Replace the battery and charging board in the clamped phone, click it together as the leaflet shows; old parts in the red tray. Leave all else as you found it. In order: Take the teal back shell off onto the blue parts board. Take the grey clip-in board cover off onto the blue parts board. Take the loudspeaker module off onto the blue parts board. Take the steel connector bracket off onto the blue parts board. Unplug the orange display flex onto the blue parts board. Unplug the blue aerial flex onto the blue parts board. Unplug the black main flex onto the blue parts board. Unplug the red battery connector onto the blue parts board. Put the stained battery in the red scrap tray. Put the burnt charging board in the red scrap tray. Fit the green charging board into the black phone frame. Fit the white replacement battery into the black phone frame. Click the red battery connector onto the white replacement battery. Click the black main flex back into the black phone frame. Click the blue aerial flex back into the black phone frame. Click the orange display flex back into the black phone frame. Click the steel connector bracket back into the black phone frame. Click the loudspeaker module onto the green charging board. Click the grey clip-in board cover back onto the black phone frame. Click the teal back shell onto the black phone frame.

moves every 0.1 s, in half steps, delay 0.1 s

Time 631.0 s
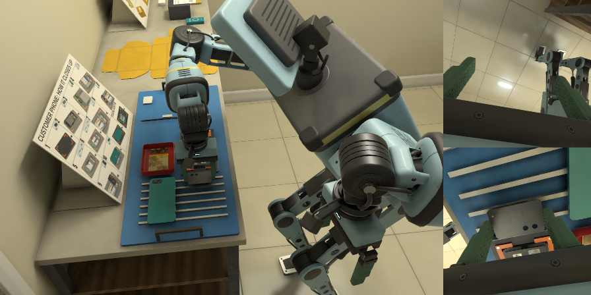C543 R478702439500600500400500491069e470638515 L547651344500600500474499597110e622616338

R493482568e505486568
R493488589e510488587
R492494597
R492496597
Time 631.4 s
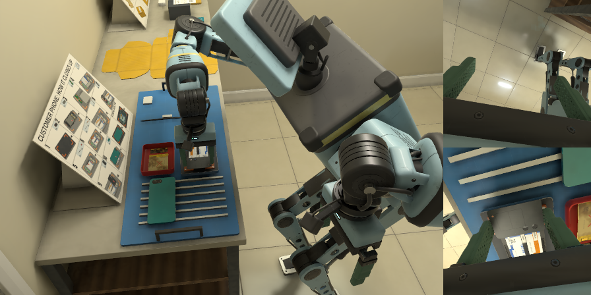C543 R476698452500600499400500491069e471635530 L547651344500600501474499597110e622617338

R492500597
R491502594
R493504580e529510575
R494506565e527508563
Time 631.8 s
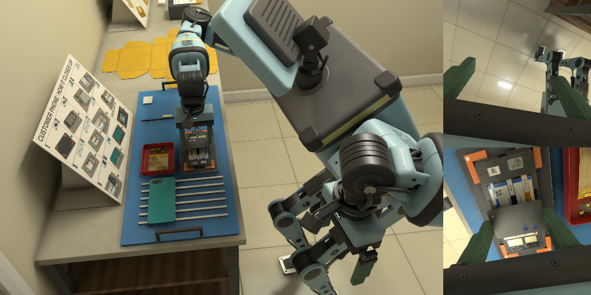C543 R474698473500600499400500491069e476638551 L547651344500600501474499597110e622617338

R496506546e520508542
R499508528
R498504513
hold
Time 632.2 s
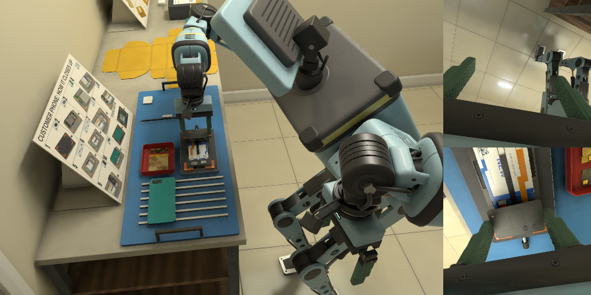C543 R473699484500600500400500491069e480640561 L547651344500600501474499597110e622617338

R500500500
hold
hold
R500508500
R499514498
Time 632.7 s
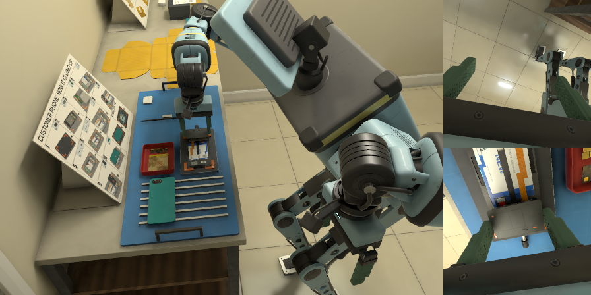C543 R473700485500600500400500491069e480640562 L547651344500600500474499597110e622617338

R500514500
R500510500
R500508500
R500506500
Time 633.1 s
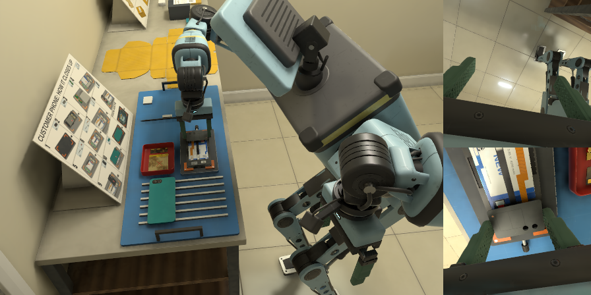C543 R473702485500600500400500491069e480641562 L547651344500600500474499597110e622617338

R500508500
R499510498
R499512498
R499518498
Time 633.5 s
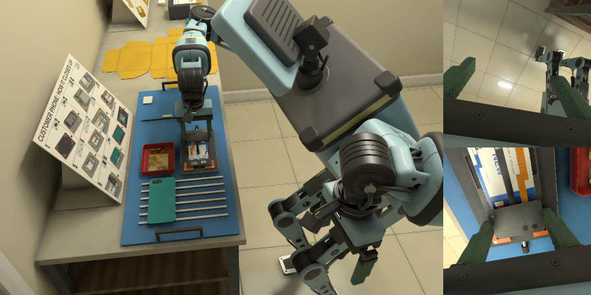C543 R473703485500600500400500491069e480642562 L548651345500600500474499597110e622617338

R499520498
R499522498
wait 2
R499512498
R501504497500500500510
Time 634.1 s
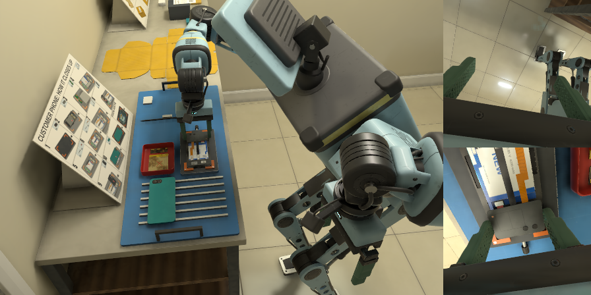C543 R473704485500600500400500491069e480642562 L548651345500600500474499597110e622617338

R501502497500500500509
hold
hold
R498498501
R498490501
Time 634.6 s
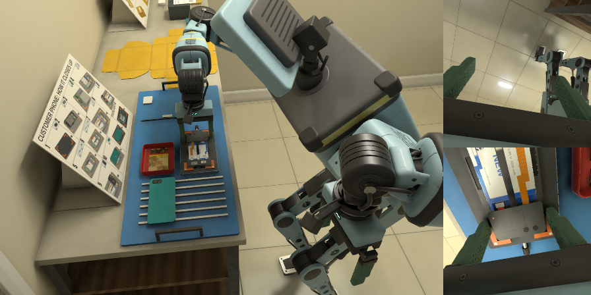C543 R473704485500600500400500491078e479642561 L548651344500600500474499597110e622617338

R499482496500500500510
R493478479
R486480458e484480463
R477486436e475478437
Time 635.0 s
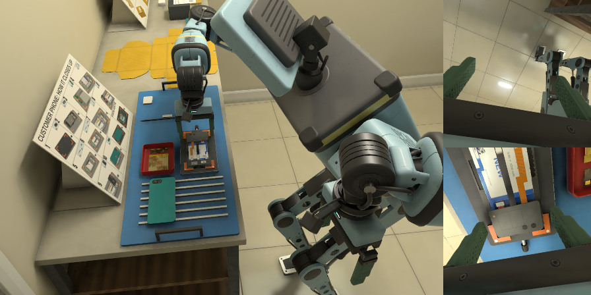C543 R473701483500600500400500491088e479641560 L548651345500600500474500597110e622617338

R471490419
R468492409
R469496407
R470498409
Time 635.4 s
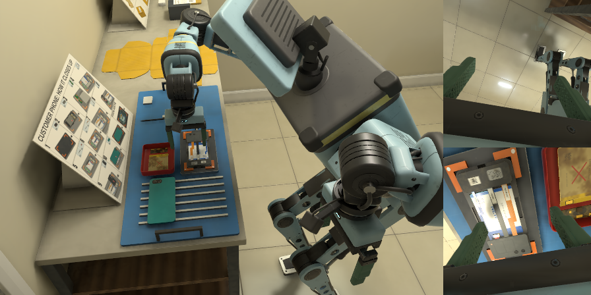C543 R467698466500600500400500491088e473637543 L547651344500600500474500597110e622617338

R468500409
R467500408e492498406
R467502408
R468502409
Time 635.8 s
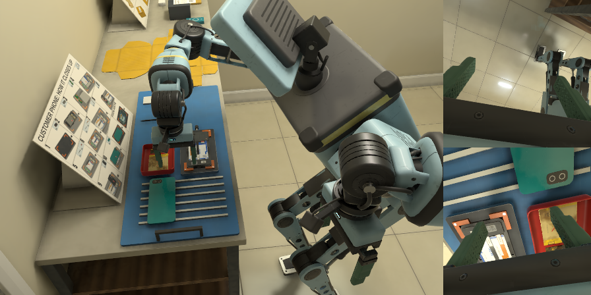C543 R460698446501600501400501491088e469638523 L547651344500600500474500597110e622617338

R469506413
R473508425
R478508440
R484508459
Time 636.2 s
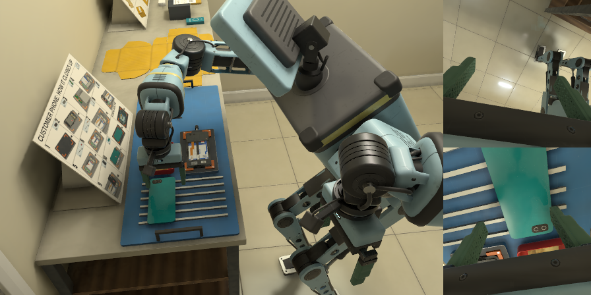C543 R454699428501600500400501491088e470640503 L547651344500600500474500597110e622617338

R490508476
R494506489
hold
hold
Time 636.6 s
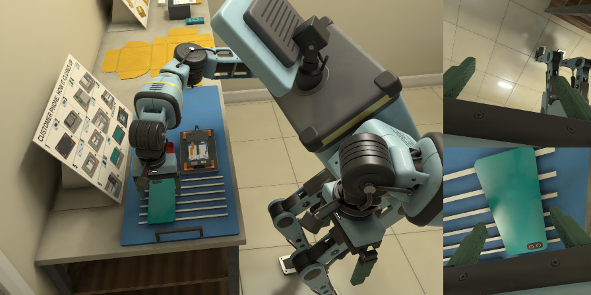C543 R452700421500600500400500491088e472642496 L547651344500600500474500597110e622617338

hold
R500512500
R499522498
R499522498
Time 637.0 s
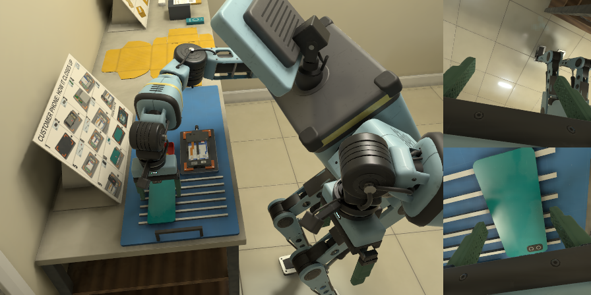C543 R452702421500600500400500491088e472643496 L548651344500600500474499597110e622617338

R499516498
R500512500
R500508500
hold
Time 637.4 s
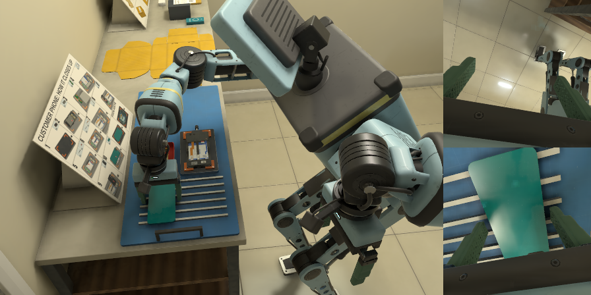C543 R452705421500600500400500491088e471645496 L547651344500600500474499597110e622617338

hold
R501500502500500500472
hold
R500500500
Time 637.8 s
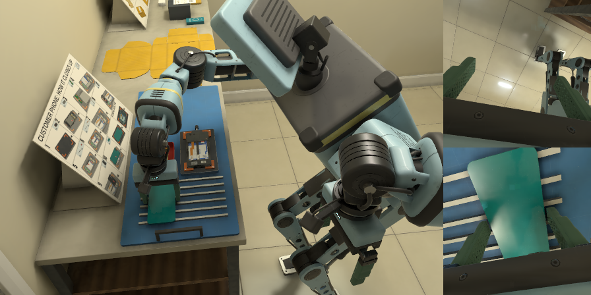C543 R452706421500600500400500491074e471645496 L547651344500600500474499597110e622617338

hold
hold
R500494500
R500488500
R500480500
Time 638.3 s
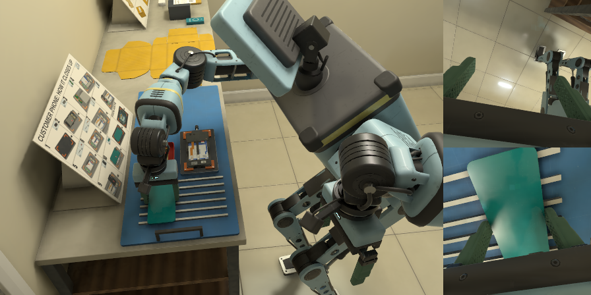C543 R452705421500600500400500491074e471645496 L547651344500600500474499597110e622617338

R501478502
R508476518
R517478539
R526484561
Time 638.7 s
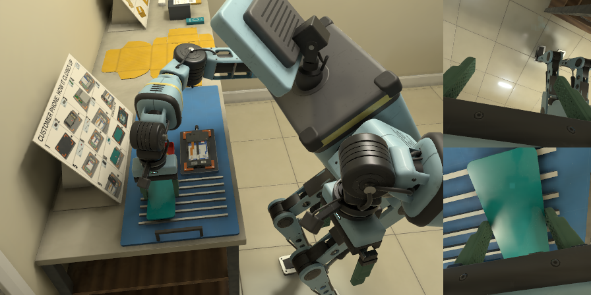C543 R452701423500600500400500491074e471642498 L547651344500600501474499597110e622617338

R535490575e492476585
R540492584
R541494587
R541498587
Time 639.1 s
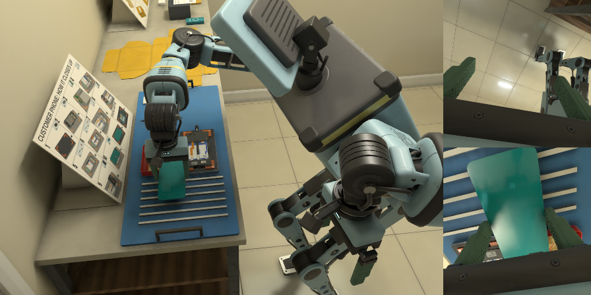C543 R459698438499600500400499491074e470638515 L547651344500600501474499597110e622617338

R541500587
R541502586
R538502582
R531504570e516498568
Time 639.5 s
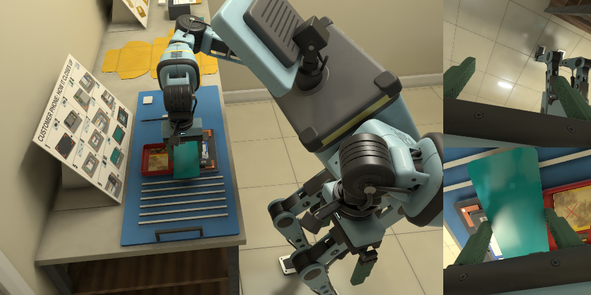C543 R468698457499600500400499491074e471637534 L547651344500600501474499597110e622617338

R527506556e516498554
R519506538e511502541
R512508523e507504527
R506504511
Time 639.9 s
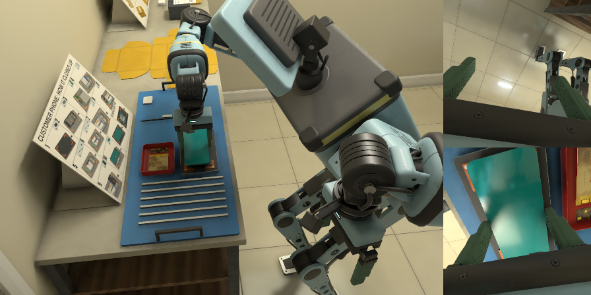C543 R474699469500600500400500491074e474637547 L548651344500600501474499597110e622617338

R501502504
hold
hold
R500506500
R500512500
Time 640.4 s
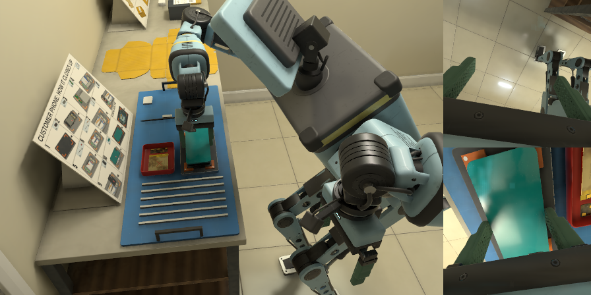C543 R475700471500600500400500491074e474637548 L547651344500600500474499597110e622617338

R498514501
R498512501
R500508500
R500504500
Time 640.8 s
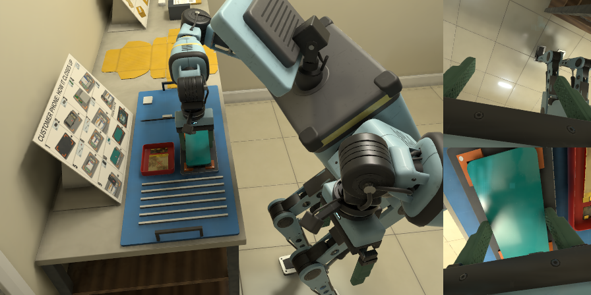C543 R474702471500600500400500491074e474639548 L547651344500600500474499597110e622617338

R500506500
R500510500
R500514500
R500520500
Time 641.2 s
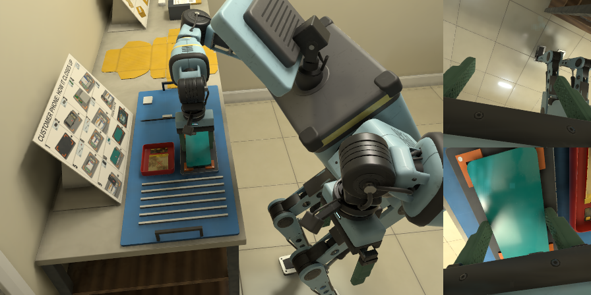C543 R475703471500600500400500491074e474639548 L548651344500600500474499597110e622617338

R500524500
R500528500
hold
R499526503499500498500
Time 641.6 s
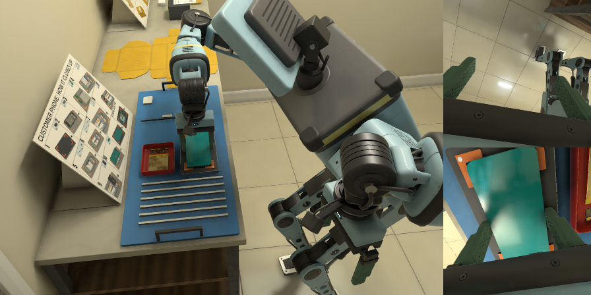C543 R475703471499600500400499491074e474640548 L548651345500600500474499597110e622617338

hold
hold
R498514501
R498504501502500499510
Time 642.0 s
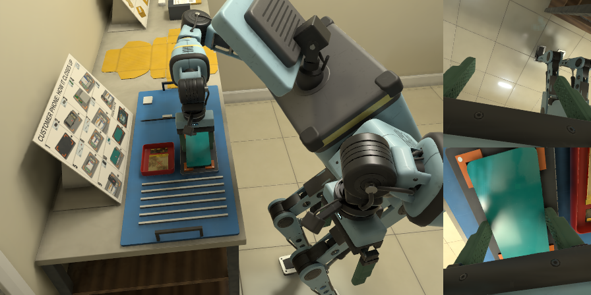C543 R475703471500600499400500491074e474640548 L548651344500600500474499597110e622617338

R499502503
R500500500
hold
hold
